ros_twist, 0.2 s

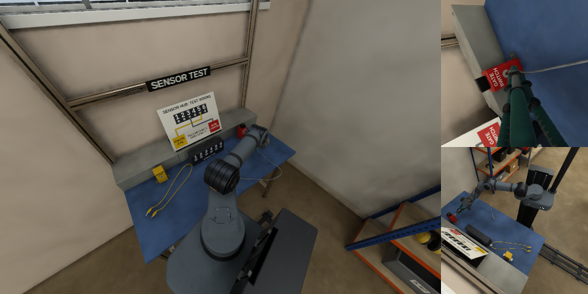R 352 -738 69, 59 -57 -58, -76 -13 -64, 8. Base. Camera -11 105 890, 42 -54 -73, -79 -61 0

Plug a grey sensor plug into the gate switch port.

twist: {linear: {x: 0.028, y: -0.008, z: -0.003}, angular: {x: 0.00, y: 0.00, z: 0.00}}
gripper: {position: 0.000}
cmd_vel: {linear: {x: 0.000, y: 0.000}, angular: {z: 0.00}}
